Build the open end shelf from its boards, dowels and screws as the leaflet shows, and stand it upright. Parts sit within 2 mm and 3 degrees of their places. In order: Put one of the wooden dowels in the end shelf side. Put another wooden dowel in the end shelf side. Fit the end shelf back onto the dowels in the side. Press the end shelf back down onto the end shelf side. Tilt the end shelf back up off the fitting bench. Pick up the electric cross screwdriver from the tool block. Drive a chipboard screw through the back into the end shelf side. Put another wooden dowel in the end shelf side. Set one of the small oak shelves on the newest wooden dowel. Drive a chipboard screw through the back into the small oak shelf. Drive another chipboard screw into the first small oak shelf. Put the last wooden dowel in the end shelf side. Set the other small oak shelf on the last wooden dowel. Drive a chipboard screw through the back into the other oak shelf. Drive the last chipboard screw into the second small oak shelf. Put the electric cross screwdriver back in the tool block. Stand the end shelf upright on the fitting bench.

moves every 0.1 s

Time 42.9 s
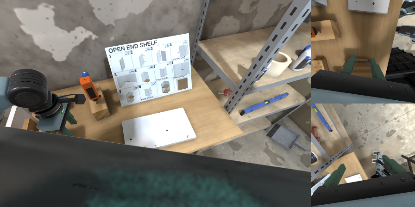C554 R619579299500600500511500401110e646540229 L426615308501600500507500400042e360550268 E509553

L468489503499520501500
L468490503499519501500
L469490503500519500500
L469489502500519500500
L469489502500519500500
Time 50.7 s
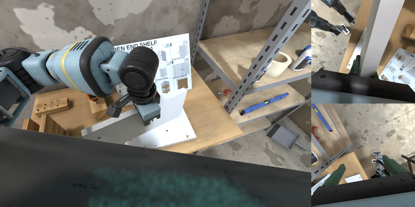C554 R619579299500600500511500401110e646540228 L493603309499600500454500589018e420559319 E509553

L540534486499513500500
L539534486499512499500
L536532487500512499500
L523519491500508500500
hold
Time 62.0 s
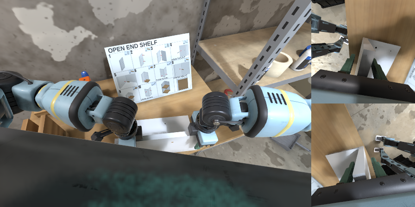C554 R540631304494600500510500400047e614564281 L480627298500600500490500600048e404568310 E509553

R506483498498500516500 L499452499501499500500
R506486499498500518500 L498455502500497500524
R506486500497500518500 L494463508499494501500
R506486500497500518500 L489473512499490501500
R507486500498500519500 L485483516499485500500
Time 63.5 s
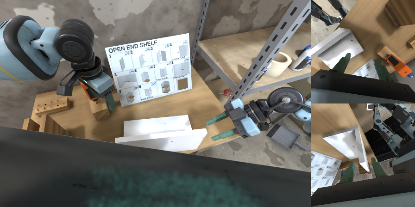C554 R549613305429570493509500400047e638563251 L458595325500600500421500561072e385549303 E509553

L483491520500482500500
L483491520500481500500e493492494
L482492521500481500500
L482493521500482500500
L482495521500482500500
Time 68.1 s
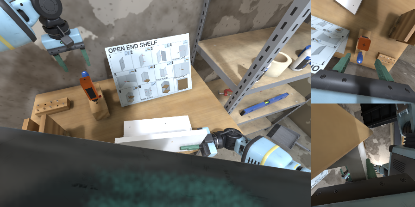C554 R526639303400500490510500400018e613602250 L426590362500600500410500457072e382544300 E509553

hold
hold
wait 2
L507516488500501500500
L513532479
L510539483500501500500
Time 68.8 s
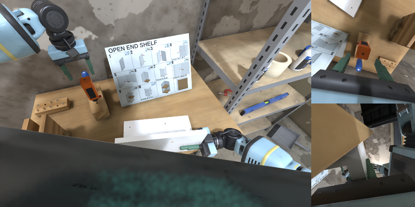C554 R526639303400500490510500400018e613602250 L430599357500600500409500458072e380547299 E509553

L505537493
L501537498
L500536499
L500530500
L501523500
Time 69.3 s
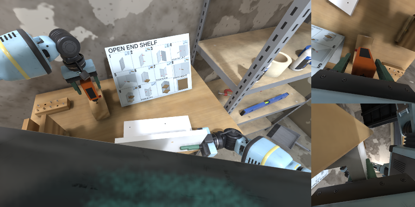C554 R526639303400500490510500400018e613602250 L430617356500600500409500458072e380554298 E509553

L500512500
hold
L500500500
L501500500500500500460
L500500500500500500460
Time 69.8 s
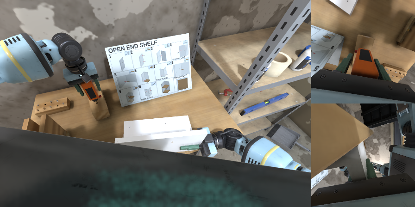C554 R526639303400500490510500400018e613602250 L430619356500600500409500458055e381556298 E509553

L500500500500500500460
L500499500500500500460
L500500500500500500490
L500500500500500500490
L500500500500500500490
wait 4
R500494500499499500500 L500490500
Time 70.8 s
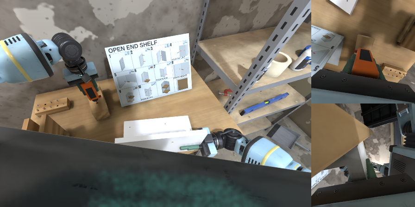C554 R526639303400500490510500400018e613602250 L430619356500600500409500458042e381556298 E509553

R500487500498500500500 L500480500e498489500
R501480500497500500500 L500470500
R501478500495500501500e509488502 L500466499
R500473500490500503500 L500461499
R500470499486500503500 L499459500500499500500
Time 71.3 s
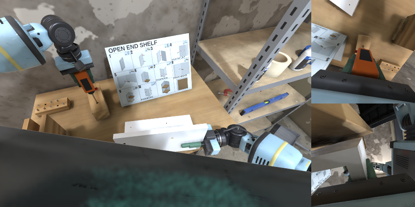C554 R526632304400504491508488401018e619596250 L430604356500600500409500458042e380549298 E509553

R500471499483500503500 L495468500500494500500
R499473500483500503500 L490479500500489500500
R499474501483500503500 L486490500500485500500
R499475501483500505500 L484496501500483500500
R500477503483500505500 L483500501500482500500
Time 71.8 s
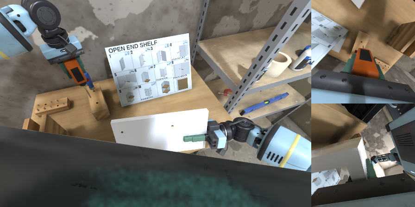C554 R526619304400503491507455411018e625589252 L425594357501600500420501440042e378546296 E509553

R499479503482500503500 L483500501500482500500
R499481504482500502500 L483499501500482501500
R499482505483500504500 L483499501500481501500
R499485506483500504500e501493508 L483500500500481500500
R499487507482500503500e501491509 L483500500500482500500
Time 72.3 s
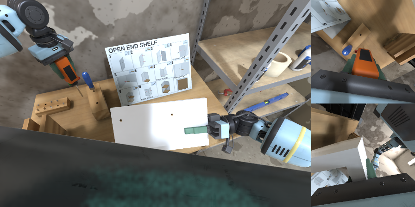C554 R526611306400501490506429430018e626583256 L416594358500600500443500418042e374546293 E509553

R499489507482500503500e499494508 L483499501500482500500
R499490508482500503500e498497507 L483498501500482500500
R499493509481500503500e497499507 L484499501500482500500
R499495510481500502500e496499507 L483499501500482500500
R498496510481500503500e494500507 L483499501500481500500
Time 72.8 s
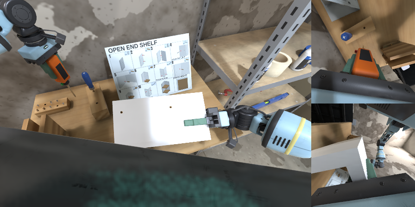C554 R526608311400501491503407462018e626579261 L406593358500600500477500403042e372546289 E509553

R498498510481500503500e493501508 L483500500500481500500
R498501510481499502500e493502508 L483500500500482500500
R499503511481500502500e492503508 L483499501500482500500
R498504512481500502500e491503508 L483498501500482500500
R498504511482500503500e491504508 L485498500501483501500
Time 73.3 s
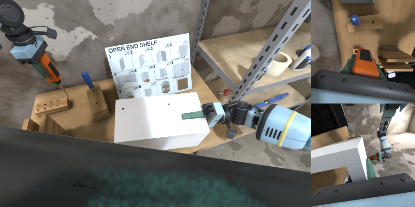C554 R525610317400500491500400497018e622578267 L397594359501600500512500401042e370546287 E509553

R499502506488500503500e494504504 L491499500500489501500
R500499502e498504499
R500496500e499503498
Re498504498
R499496499498499504500e498504498
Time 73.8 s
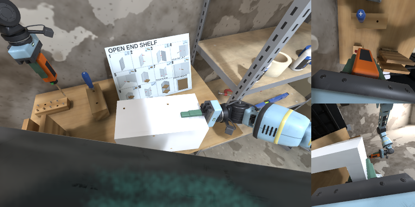C554 R525612319400500491499400507018e621578268 L394594359500600500522500402042e370546287 E509553

Re499504498
R499498500497500505500e499504498 L499500499500499500500
R499502504491500504500e495505502 L493499500501492500500
R499506509483499503500e490505507 L486498500501485500500
R498509512480499502500e487505509 L482498501500482500500
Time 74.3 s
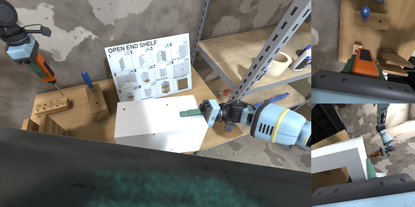C554 R524613321401500490498402520018e618578271 L391594359500600500532500405042e369546286 E509553

R498511513480500502500e486506508 L482499501500482500500
R498513513480500501500e484507507 L484499501500482500500
R498514512480500502500e482508507 L484499500500482500500
R498516512480500502500e481509507 L483499501500482500500
R498518511480500502500e480511507 L483500501500481500500
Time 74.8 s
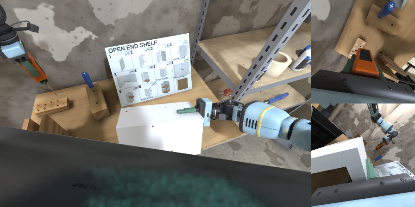C554 R524623328401500490495415553018e609581277 L382594360500600500562500422042e369546285 E509553

R498515512480500501500e480509507 L483499501501481500500
R498510511480500502500e481507506 L483498500501482500500
R498503510479500502500e484503505 L484499500500482500500
R498497510479500502500e488500504 L484500501500482501500
R498491511480500502500e491496504 L484500501500482501500
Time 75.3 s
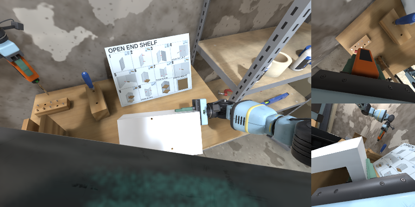C554 R523628334400500490492439579018e601583282 L373594361500600500585500448042e368545284 E509553

R498490509479500502500e492496503 L483501501500481500500
R499490507479499502500e493496503 L483501500500481500500
R499490507480499502500e492497503 L484501500501482500500
R499494506479500502500e492500503 L484502501501482500500
R499495506479500502500e491500502 L483501501500482500500
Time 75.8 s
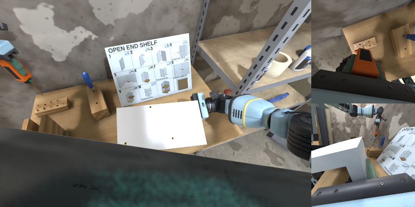C554 R523626339400501490491472595018e598580285 L364595362500600501598500481042e369546285 E509553

R499498506480500503500e489502501 L484501500500482501500
R499500504482499503500e488504501 L484501500500482501500
R499502503485500502500e490505499 L483502500500482500500
R499501501489500503500 L484501501500482500500
R500502500 L484501501500481500500
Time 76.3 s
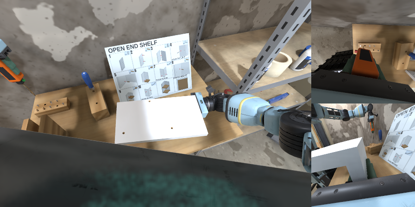C554 R522627341400500491491499600018e593581287 L355597362500600500599500515042e370546287 E509553

R500504499 L485502500500483500500
R499503499498500504500 L491500500501490501500
R499503498 L497499499501496501500
R500503498 L500499499
hold
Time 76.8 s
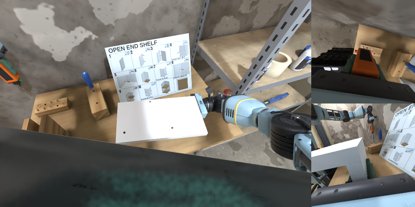C554 R523629342400499490490500600018e589584288 L350598363499600501595500531042e371546288 E509553

hold
hold
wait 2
L500497501
L500496501
hold
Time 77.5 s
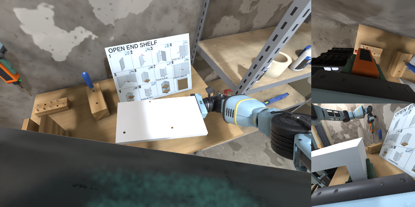C554 R523629342400499490490500600018e590583287 L350597363500600500595500531042e371546288 E509553

hold
hold
L503510491e492500489
L505520483e486502479
L503520486
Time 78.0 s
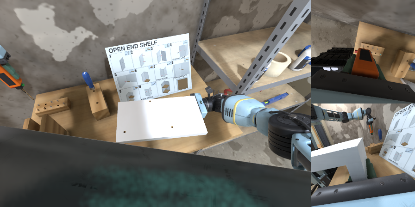C554 R523630343400499490490500600018e589584288 L352603359499600500595500531042e368547285 E509553

L502514495
L501507500
L501501501
hold
hold
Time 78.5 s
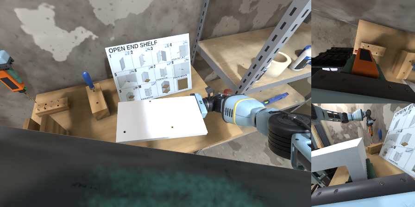C554 R523630343400499490490500600018e589584288 L352606359500600501595500531042e368548283 E509553

L502498499
L503499498
L502499499
hold
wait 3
L500500500
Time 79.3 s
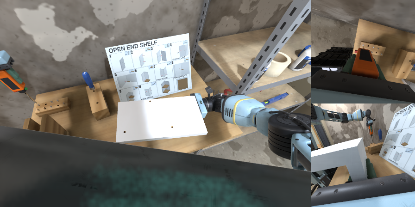C554 R523630343400499490490500600018e588584288 L353606358500600501595500531042e367548282 E509553

hold
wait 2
L501500500
L501502500
L500504500
L500505500
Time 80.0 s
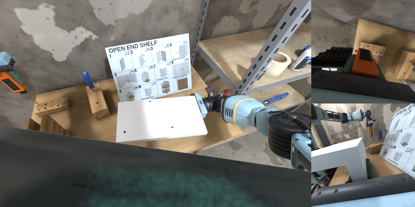C554 R523630343400499490490500600018e588584288 L353608358500600501595500531042e367549282 E509553

L500504501
L500504501
L500504500
L501505500
L500503500
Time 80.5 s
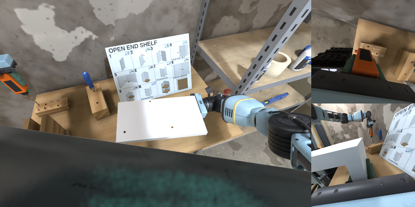C554 R523630343401498490490500600018e588584288 L353610358500600501595500531042e367549283 E509553

L500504500
hold
hold
hold
hold
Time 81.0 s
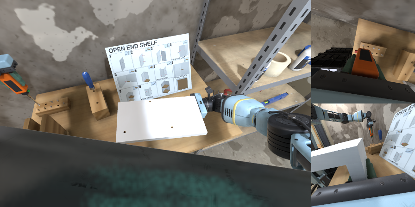C554 R522630343401498490490500600018e588584288 L353610358500600501595500532042e367549283 E509553

hold
hold
hold
L500501500
L500498500
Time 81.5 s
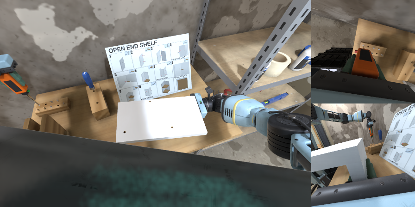C554 R522629343401498490490500600018e588584288 L353610358499600501595500531042e367549283 E509553

L500494500
L500490500
L500486500
L500483501
L500482501
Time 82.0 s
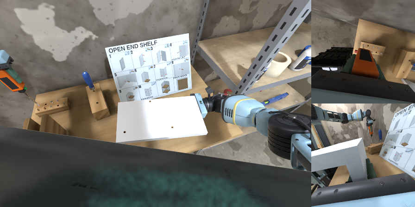C554 R523629343401498490490500600018e588584288 L353605358500600501595500531042e367548282 E509553

L500482500
L500478500
L501476500
L501484500
hold
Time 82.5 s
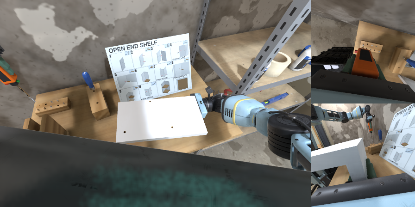C554 R523630343401498490490500600018e588584288 L353594358500600501595500531042e367545282 E509553

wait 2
L500499500
hold
L501498500
L516493498500503500500
L534486495500507500500
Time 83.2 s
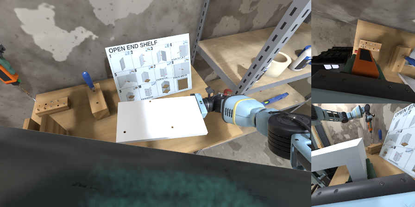C554 R523630343401498490490500600018e588584288 L356594358500600501595500530042e367545281 E509553

L545481494500509500500
L547480493499510500500
L547481493499510499500
L547482494500509499500
L547481494500509500500
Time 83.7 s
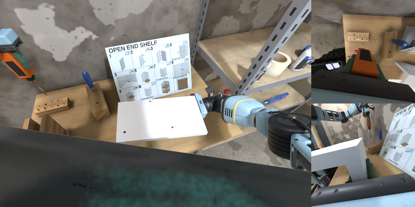C554 R523630343401498490490500600018e588584288 L383583353499600501599500511042e365544280 E509553

L548481493500510500500e504494508
L548481493500510499500e505493509
L547481493499509499500
L547480494500509500500
L548481494500510500500
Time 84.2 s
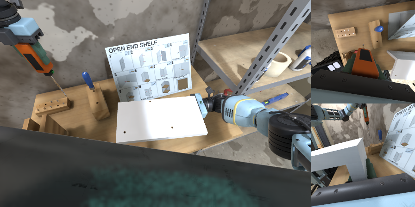C554 R523629342401498490490500600018e589584288 L408573349499600501600501493042e369541285 E509553

L547481493500510500500
L547482493500509499500
L547482494500509499500e517485520
L547483494500510500500e518476518
L547484493500509500500e520478518
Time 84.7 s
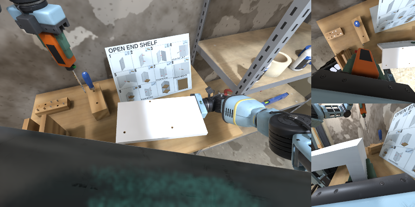C554 R523629342401498490490500600018e589584288 L433564345500600501597500475042e378535296 E509553

L548488492500509500500e522479518
L549492493500510500500e525482519
L549494493500510500500e527487520
L549497493500509499500e530492521
L550499493499509499500e532494521
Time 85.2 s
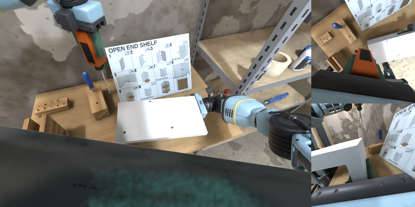C554 R523629342401498490490500600018e589584288 L460561340500600500591500459042e392527307 E509553

L550499493500509500500e535494520
L550499493500509500500e537494518
L550499493500510499500e538495517
L550499493500510499500e540495515
L550500492500509500500e542496513
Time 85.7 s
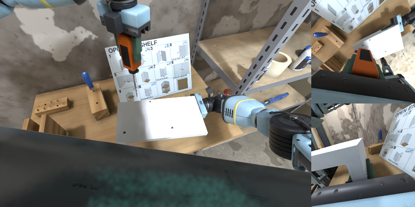C554 R522629342401498490490500600018e589584287 L484561337500600500583500445042e412524316 E509553

L548498492501509500500e542495510
L533500495500506500500e528497506
hold
L500499500
hold
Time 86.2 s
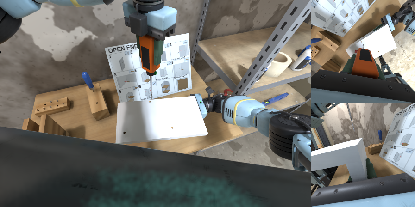C554 R523629342401498490490500600018e589584287 L498561334500600500578500438042e425522319 E509553

hold
hold
L496507507
L493515512
L494516510
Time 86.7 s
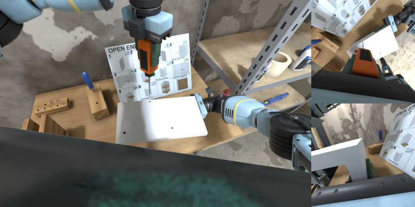C554 R523629342401498490490500600018e589584287 L496565337500600500578500438042e424524319 E509553

L498512504
hold
L500501500
L500499500
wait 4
L500500500
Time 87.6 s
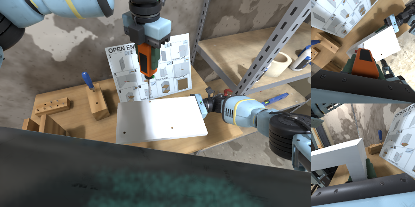C554 R522629342401497490490500600018e589584287 L496567338500600500578500438042e423526319 E509553

L501503500
L501505500
L500505500
L500505500
L500505500
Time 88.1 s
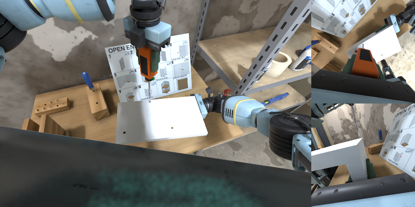C554 R522629342401497490490500600018e589584287 L496570338500600500578500438042e423528320 E509553

L500505500
L500505501
L500505501
L500504500
L500504500
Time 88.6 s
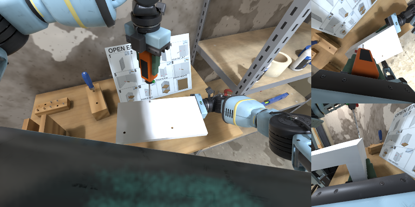C554 R522629342401497490490500600018e589584287 L496573338500600500578500438042e422529320 E509553

L500505500
L500505500
L500505500
L500506500
hold
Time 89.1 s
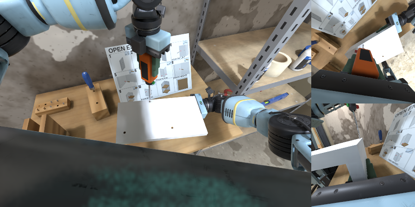C554 R523629342401497490490500600018e588584288 L496574338500600500578500438042e422530320 E509553

L500505501500501499500
hold
hold
hold
L501505500
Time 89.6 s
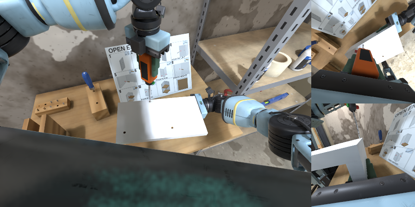C554 R523629342401497490490500600018e589584287 L496575338500600500578500438042e422530320 E509553

L501507500
L501510500
L501512501
L501513501
L501514501
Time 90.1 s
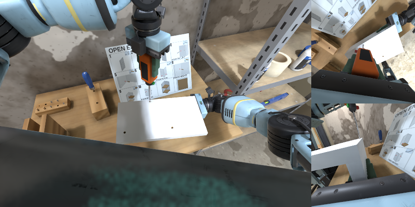C554 R523629342401497490490500600018e588584288 L496575338500600500578500438042e423531321 E509553

L501515501
hold
hold
hold
hold
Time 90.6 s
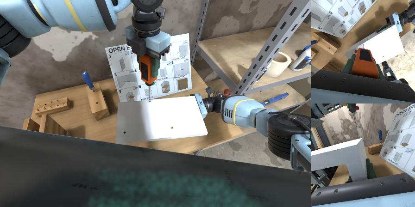C554 R523629342401497490490500600018e588584288 L496575338499600500578501438042e423531321 E509553

L501514501
hold
L501514501
hold
L501514501
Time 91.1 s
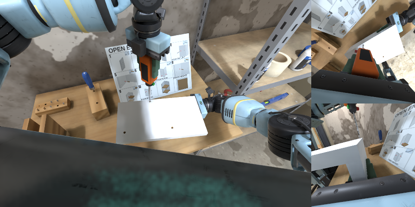C554 R523629342401497490490500600018e588584288 L496576338499600500578501438042e423531321 E509553

hold
L501514501
L501514501
L501514501
L501515501
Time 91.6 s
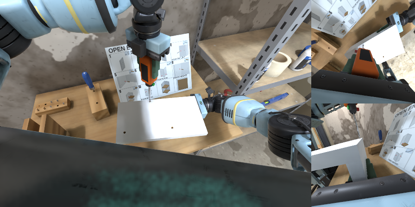C554 R523629342401497490490500600018e588584288 L496576338499600500579501438042e423531321 E509553

hold
hold
L501515501
hold
L501515501
